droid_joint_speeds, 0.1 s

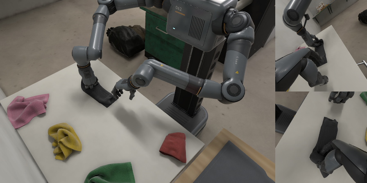R joints 59 62 -71 93 81 -76 -29, 560 -302 158, -20 -58 -79, 26 75 -61, 9, tips 17 37 122, 25 61 124, 6 62 124, -14 58 121. L joints 46 36 -54 107 63 -62 -6, 520 -48 202, 0 -1 -100, -28 96 -1, 43, tips 17 -17 124, 26 -76 125, 6 -77 125, -15 -77 121. Torso joints 638. Base. Camera 941 459 953, -48 -47 -74, -71 71 0

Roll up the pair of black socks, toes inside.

[0.16, -0.26, -0.26, -0.13, -0.28, -0.27, 0.06, 1.00, 0.000, 0.000, 0.000, 0.000, 0.000, 0.000, 0.000, 0.000, 0.000, 0.000, 0.000, 0.000, 0.00, 0.00, 0.00, -0.01, 0.00, 0.00, 0.00, 0.55, 0.000, 0.000, 0.000, 0.000, 0.000, 0.000, 0.000, 0.000, 0.000, 0.000, 0.000, 0.000, 0.000, 0.000, 0.000, 0.00]
